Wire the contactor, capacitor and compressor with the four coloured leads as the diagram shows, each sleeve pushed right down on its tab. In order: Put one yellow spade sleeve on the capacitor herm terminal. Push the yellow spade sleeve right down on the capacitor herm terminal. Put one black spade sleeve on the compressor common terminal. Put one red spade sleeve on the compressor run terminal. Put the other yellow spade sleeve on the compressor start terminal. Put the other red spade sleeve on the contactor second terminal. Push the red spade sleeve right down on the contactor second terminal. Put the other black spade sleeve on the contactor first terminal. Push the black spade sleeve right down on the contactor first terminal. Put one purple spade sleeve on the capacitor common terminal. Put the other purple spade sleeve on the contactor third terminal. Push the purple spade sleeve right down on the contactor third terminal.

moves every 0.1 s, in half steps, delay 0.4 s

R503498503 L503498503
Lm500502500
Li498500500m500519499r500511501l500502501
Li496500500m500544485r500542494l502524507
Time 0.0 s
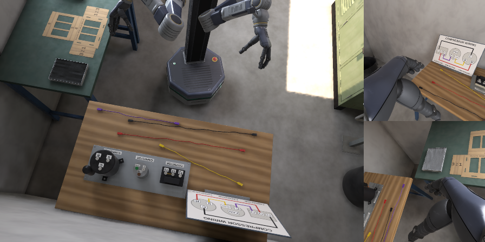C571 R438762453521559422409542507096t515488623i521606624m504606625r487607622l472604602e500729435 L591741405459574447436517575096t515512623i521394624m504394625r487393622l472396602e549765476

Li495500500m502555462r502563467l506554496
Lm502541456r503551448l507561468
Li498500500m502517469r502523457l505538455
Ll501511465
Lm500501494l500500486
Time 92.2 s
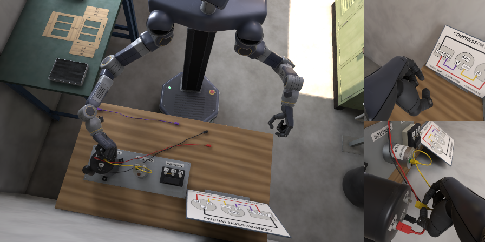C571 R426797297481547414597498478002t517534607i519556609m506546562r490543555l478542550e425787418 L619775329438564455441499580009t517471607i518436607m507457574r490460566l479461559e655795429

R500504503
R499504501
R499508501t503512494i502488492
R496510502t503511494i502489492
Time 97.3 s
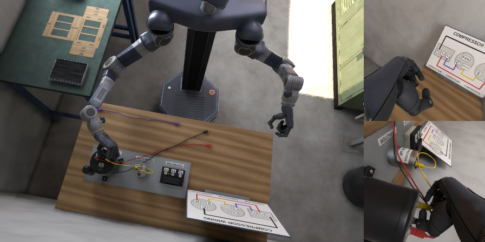C571 R427802300484546413597493478010t517530606i518565608m506544574r490540565l479538559e427793422 L619775329438564455441499580009t517471607i518436607m507457574r490460566l479461559e655795429

R566508527519510480500
R574512518524514475500
R573512517524516475500e493492504
R574512515524516475500e492486500
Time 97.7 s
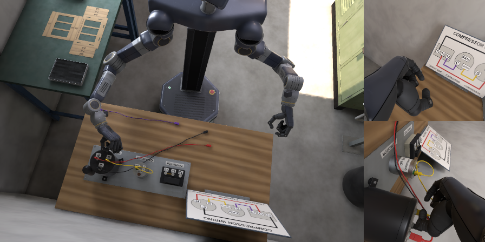C571 R432802310483548414597493477010t517530606i518565608m506544574r490540566l479538559e426796431 L619774329438564455441500580009t517471607i518436607m507457574r490460566l479461559e655795429

R574512515525516477500
R574512515525518477500
R574514513524518475500
R574514513524518475500
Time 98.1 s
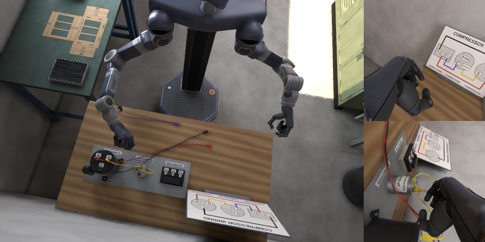C571 R448806314485565425591480464010t517530606i518565608m506544574r490540566l479538559e425795433 L619775329438564455441499580009t517471607i518436607m507457574r490460566l479461559e655795429

R572514511524520475500
R572516511522520477500e511502469
R574516513522520477500
R572514511522522477500
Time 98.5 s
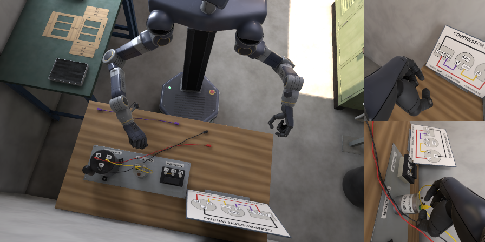C571 R464809317489579440581473449010t517530606i518565608m506544574r490540566l479538559e425794429 L619775329438564455441500580009t517471607i518436607m507457574r490460566l479461559e655795429

R574516510522522480500
R574516510521522478500
R571516510521522478500
R571516510521522478500
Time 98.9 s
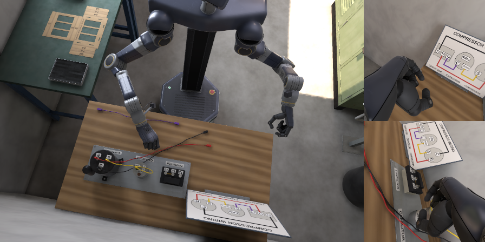C571 R481814319496590456567470432010t517530606i518565608m506544574r490540566l479538559e429796423 L619775329438564455441499580009t517471606i518436607m507457574r490460566l479461559e655795429

R572518511519524480500e539518468
R571518510518524478500e540518469
R571518510518524478500e543520472
R570520511518524478500e548520473
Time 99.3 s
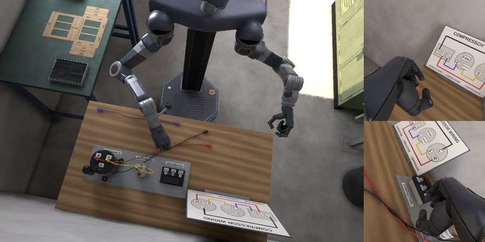C571 R497818321504596471550473418010t517530606i518565608m506544574r490540566l479538559e437801414 L619775329438564455441499580009t517471607i518436607m507457574r490460566l479461559e655795429

R571520510518524478500e549520478
R571520510516526477500e550520479
R570520511515526478500e549518483
R568522510515526478500e549518486
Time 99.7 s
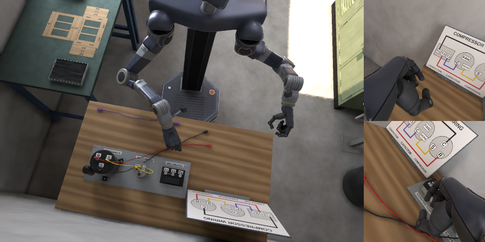C571 R514822323516597483530479407010t517530606i518565608m506544574r490540566l479538559e446805408 L619775329438564455441499580009t517471606i518436607m507457574r490460566l479461559e655795429

R568524510514526477500e549518489
R567524511514526477500
R562522510512524479500
R551520507508518483500
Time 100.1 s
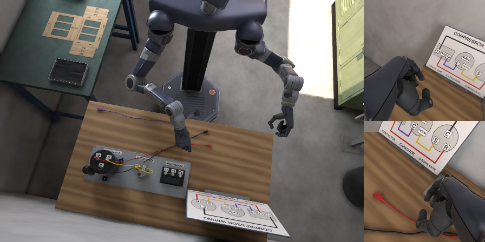C571 R530827325530595491508488401010t517530606i518565608m506544574r490540566l479538559e458809404 L620775329438564455441499580009t517471606i518436607m507457574r490460566l479461559e655795429

R537518505505512489500
R523514505503506494500
R513510504
R506506503
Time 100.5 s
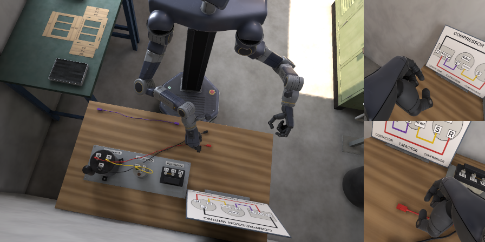C571 R546832327543590493488498401010t517530606i518565608m506544574r490540566l479538559e467813403 L620775329438564455441499580009t517471607i518436607m507457574r490460566l479461559e655795429

hold
R499498501
hold
R499498501t500498500i499502500
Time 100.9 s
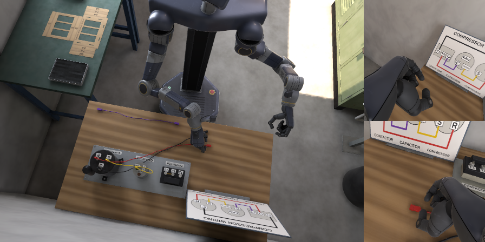C571 R551835328546588493484500401010t517530606i518565608m506544574r490540566l479538559e470814403 L620775329438564455441499580009t517471606i518436607m507457574r490460566l479461559e655795429

R504504501500498500500
R511512500500494500500
R511522500499492501500
R507528501497492500500
R501524501499494499500
R499514501
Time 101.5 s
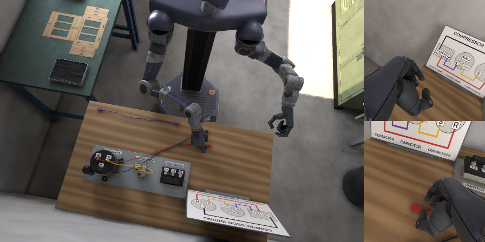C571 R552836327547588494486500401012t517528606i517566608m506544574r490540566l479538559e471814402 L619775329438564455441499580009t517471607i518436607m507457574r490460566l479461559e655795429

hold
R499502504
Re497494494
hold
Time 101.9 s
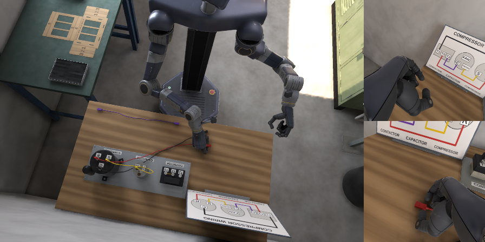C571 R553841327547588495491499400013t517528606i517567608m506544574r490540566l479538559e471815404 L620775329438564455441499580009t517471607i518436607m507457574r490460566l479461559e655795429

Rt500499501
Rt500504501i500496500
Ri501495500
Rt500504500i501495500
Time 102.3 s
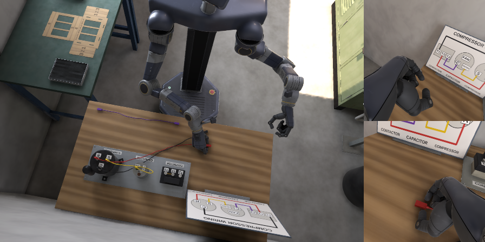C571 R553842327547588495491499400012t517528606i517567608m506544574r490540566l479538559e470814403 L620775329438564455441499580009t517471607i518436607m507457574r490460566l479461559e655795429

Ri501495500
Ri500495500
Rt499502500i500495500
R497500500t499503500i500495500
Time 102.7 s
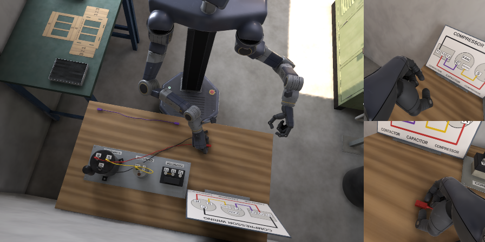C571 R553842328547588495491500400008t518531607i518563608m506544574r490540566l479538559e470814403 L620775329438564455441499580009t517471607i518436607m507457574r490460566l479461559e655795429

Rt500504500i501497500
Rt500501499i500498499l500501500
Rt501503498i501496497m500500497r500500497l500501498
Rt500503498l501500497
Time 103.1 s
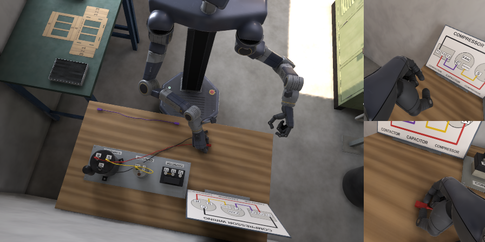C571 R553842327547588495491500400003t518533606i518558608m506544574r490540566l479538559e470814403 L620775329438564455441499580009t517471607i518436607m507457574r490460566l479461559e655795429

Rt500505498i501495498m500500497r500500497l501501497
Rt500504498m500500497r500500497l501501498
Rt500503499i501496498m500500497r500500497l500500498
Ri501495498m500500497r500500497l500500498
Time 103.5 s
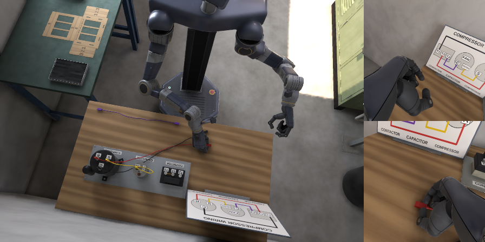C571 R553842327547588495491500400002t518534606i519557608m506544573r490540564l479539558e470814403 L620775329438564455441499580009t517471607i518436607m507457574r490460566l479461559e655795429

Rt500505498i501494497m500500497r500500497l500500498
R499494501t500509496i501491495m500500497r500501498l500501498
R499486501t501514493i502486492m500500497
R497474500t501510495i502489494m500500497r500501498l500501498
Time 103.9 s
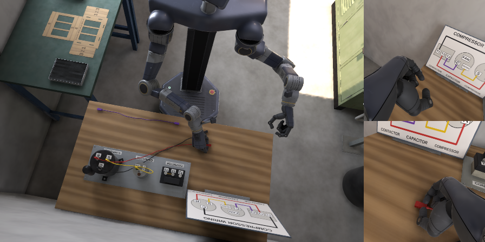C571 R553842327547588495491499400001t518534606i519557608m506544569r490540561l479540555e470814404 L620775329438564455441499580009t517471607i518436607m507457574r490460566l479461559e655795429

R496466499499498501500m500501498
R491462495497488506500r500501498l500501499
R486464489496480513500m500501499
R481466482493474516500
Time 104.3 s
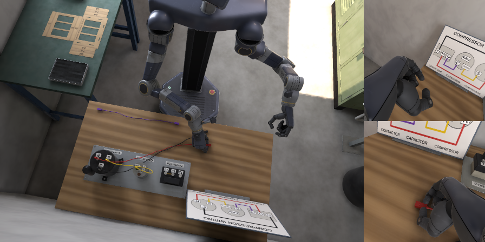C571 R553840327547588495491500400001t518534606i519556609m507544565r490541558l479541553e470813403 L620775329438564455441499580009t517471607i518436607m507457574r490460566l479461559e655795429

R481470482490470516500r499501499
R478474482490470516500
R476476482488470516500
R474476481486470514500e475466479
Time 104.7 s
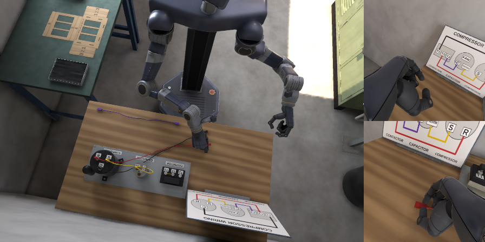C571 R551833325541591498501497400002t518534606i519556609m506545563r490542556l478542551e467808397 L620775329438564455441499580009t517471606i518436607m507457574r490460566l479461559e655795429

R475478479486470514500
R474480478485472516500
R473482479483472515500
R473484479482472513500
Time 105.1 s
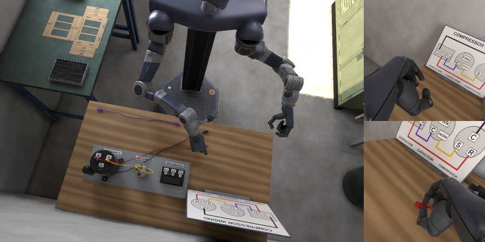C571 R546827321530595498525490404002t518534606i519556609m506545563r490542556l478542551e462801393 L620775329438564455441499580009t517471607i518436607m507457574r490460566l479461559e655795429

R473486479481474515500
R470486479479474513500
R470486479479474513500
R470486479478476515500
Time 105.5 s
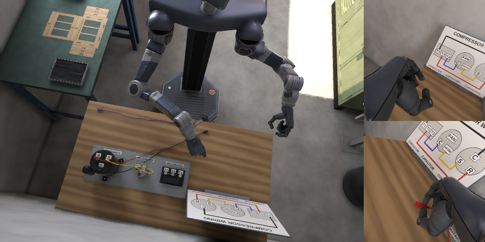C571 R540824315519598492547484413002t518534606i519556609m506545563r490542556l478542551e458796391 L620775329438564455441499580009t517471607i518436607m507457574r490460566l479461559e655795429

R473488479478478515500
R473490479476478513500e482486502
R470490479476478513500
R470492479475480515500
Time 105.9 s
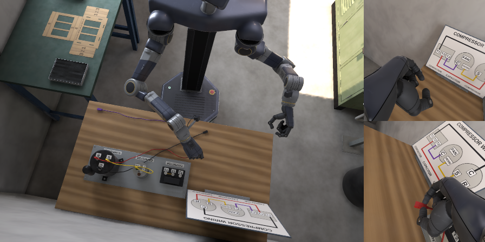C571 R533821309511597480565478428002t518534606i519556609m506545563r490542556l478542551e454793391 L619775329438564455441499580009t517471607i518436607m507457574r490460566l479461559e655795429

R470494479475480515500
R471492481473480516500
R470492479472482515500
R470494479472484515500
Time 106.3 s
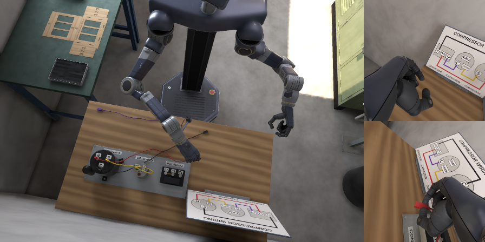C571 R527818304505593464579474444002t518534606i519556609m506545563r490542556l478542551e450791392 L620775329438564455441499580009t517471607i518436607m507457574r490460566l479461559e655795429

R470498479471484516500
R471498481471486519500
R471498481471488519500e489496506
R470500479472488518500
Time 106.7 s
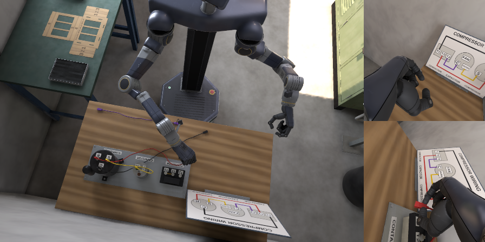C571 R520817298501585447589475461002t518534606i519556609m506545563r490542556l478542551e447791394 L619775329438564455441499580009t517471607i518436607m507457574r490460566l479461559e655795429

R471500478472488518500
R473502479471490519500
R474504481472492520500
R476506482476494516500
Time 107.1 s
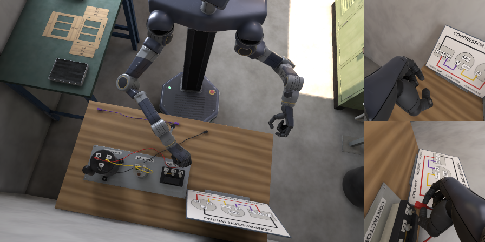C571 R514816293496571429595481476002t518534606i519556609m506545563r490542556l478542551e445791396 L619775329438564455441499580009t517471607i518436607m507457574r490460566l479461559e655795429

R478508482482494513500
R484510488489498509500
R491508492
hold
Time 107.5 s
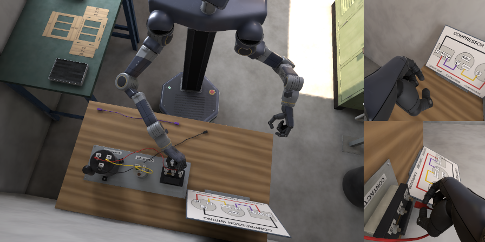C571 R508817287493554416599491486002t518534606i519556609m506545563r490542556l478542551e444793398 L619775329438564455441499580009t517471606i518436607m507457574r490460566l479461559e655795429

hold
hold
hold
R503504503500498497500
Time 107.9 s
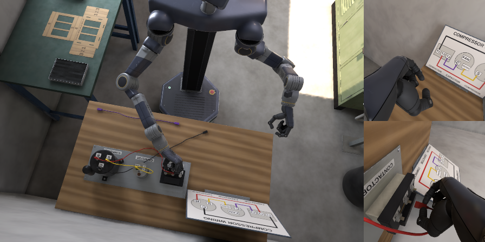C571 R505818284491547412599496488002t518534606i519556609m506545563r490542556l478542551e445794398 L619775329438564455441499580009t517471607i518436607m507457574r490460566l479461559e655795429

R503508503500496494500
R503508503
R500506503
R500504503
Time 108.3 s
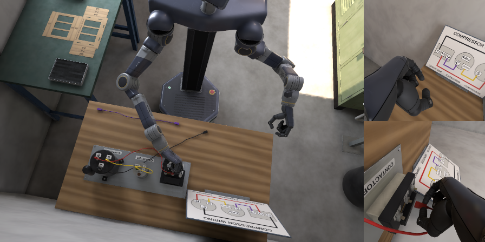C571 R505819284492548412599495488002t518534606i519556609m506545563r490542556l478542551e446794398 L619775329438564455441499580009t517471607i518436607m507457574r490460566l479461559e655795429

R497504503
R497506503
R494510503t502511495i502488492r500501500
R493514502t503513493i503486490
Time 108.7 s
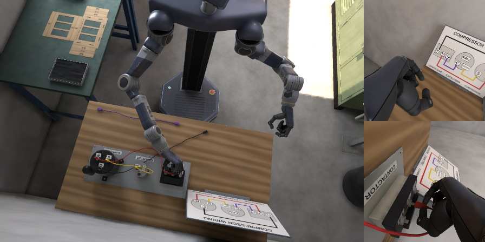C571 R506821284494548412599493490002t518534606i519556609m506545563r490542556l478542551e447796398 L619775329438564455441499580009t517471607i518436607m507457574r490460566l479461559e655795429

R493516502t503516492i503484489
R496514502t503518490i504483487
Rt503520488i505481486
Rt503522486i505479484
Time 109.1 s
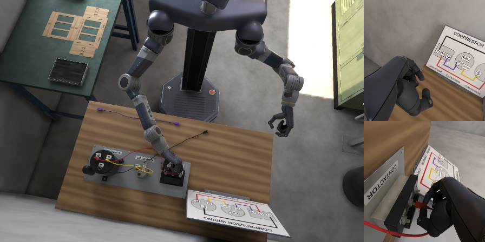C571 R505821284494547412599493490002t518534606i518556608m506545563r490543556l478542551e447797399 L620774329438564455441500580009t517471607i518436607m507457574r490460566l479461559e655795429

hold
R497514503501500499500t503525483i506477481
R497520503500500492500t504527481i507475478
R496526504501500484500t504528480
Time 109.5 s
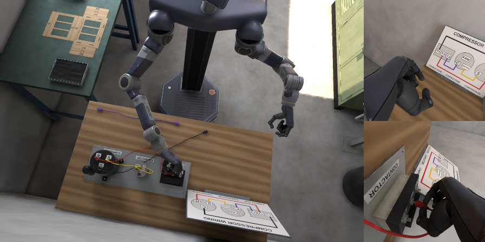C571 R505821284494547412599493489002t519534606i518556608m506545563r490543556l478542551e447797399 L620775329438564455441499580009t517471606i518436607m507457574r490460566l479461559e655795429

R496532504501500482500
R499538504500498480500t503528479i507474478
R500542506501498479500
R499538504500500480500
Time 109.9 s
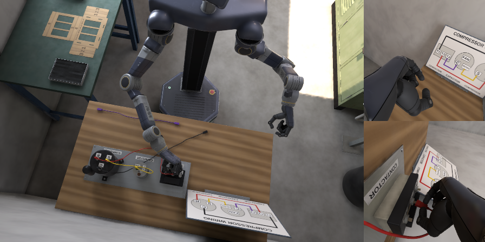C571 R504822284497547412598486489002t519534606i518557608m506545563r490543556l478542551e449801401 L620774329438564455441500580009t517471607i518436607m507457574r490460566l479461559e655795429

R497530503500500489500t507524483i508471476
hold
R499528501
hold
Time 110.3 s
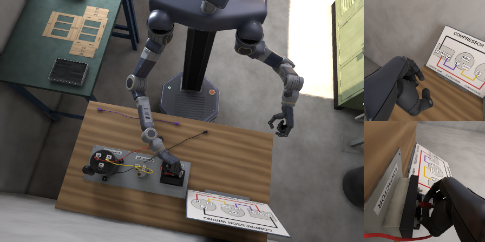C571 R504825284504545411595470490000t514539604i518560609m506545563r490543556l478542551e456808404 L620775329438564455441500580009t517471607i518436607m507457574r490460566l479461559e655795429

hold
R499532501
R499538501
R500542503
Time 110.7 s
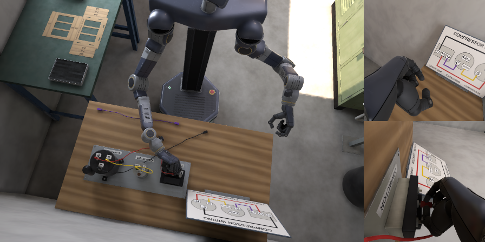C571 R504825284504544411595469489000t513540604i518561610m506545563r490543556l478542551e456809404 L620774330438564455441500580009t517471607i518436607m507457574r490460566l479461559e655795429

R501546501
R501548501
R500548500t511522484i508467474
R500548500
hold
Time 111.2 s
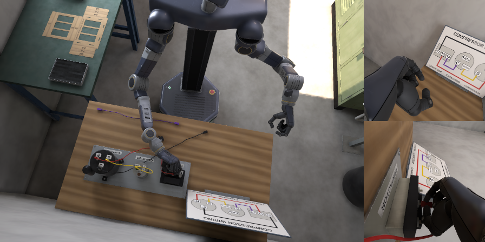C571 R504825284504544410594469489000t511541603i518561610m506545563r490543556l478542551e457810405 L620774330438564454441500580009t517471607i518436607m507457574r490460566l479461559e655795429

hold
R501544499
R501540499t513520485i508468475e506502500
R501524501503498500500t511514492i506473481m500499502r500499501l501499501e499500501
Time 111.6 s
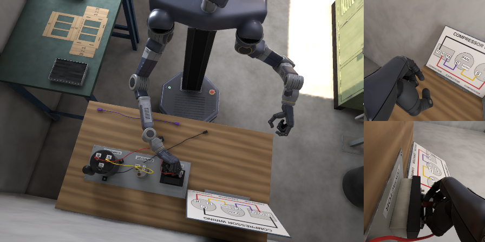C571 R504826284504544410594469489000t508542602i517562610m506545563r490543556l478542551e458810405 L620774330438564454441500580009t517471606i518436607m507457574r490460566l479461559e655795429

R500506503500498500500t510501501i503488492m500498507r500499504l501498505
R500502503t508491505i501500497m500500508r500496507l500499505
Rt508489505i499502497m500499509r500498508l500499504
Rt508489504r500499505
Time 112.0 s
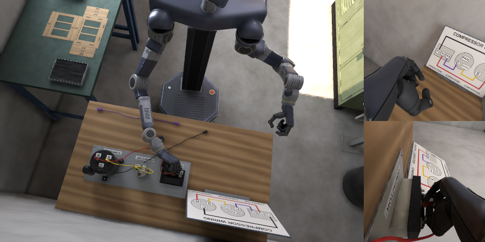C571 R504826284504544410594468489000t508542602i517562610m506545563r490543556l478542551e456810405 L620774330438564454441500580009t517471607i518436607m507457574r490460566l479461559e655795429

Rt509489503i499502499r500500502l500500502
Rt509492501i500501500r500500501
Rt509492501l500500502
Ri500499501
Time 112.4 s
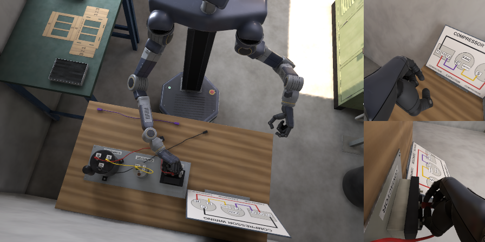C571 R505825285504544410594469489001t511537605i518562608m507544573r490540564l478540557e456810406 L620774329438564455441499580009t517471607i518436607m507457574r490460566l479461559e655795429

R492512500500500500500t508493502
R493502499502500510500l501499501
R496492496502500521500t508493503
R496482496501502525500
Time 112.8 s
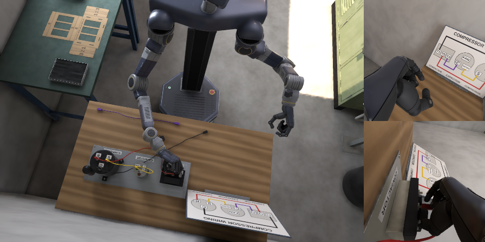C571 R505825285504544410595469490006t516532605i518563607m507543574r490540566l478540559e456809405 L620774329438564455441499580009t517471607i518436607m507457574r490460566l479461559e655795429

R499476499501502525500t502496501
R499470501499500527500e464436471
R497472503501500525500t495504499e471438472
R496482502500500514500t494505499e485462483
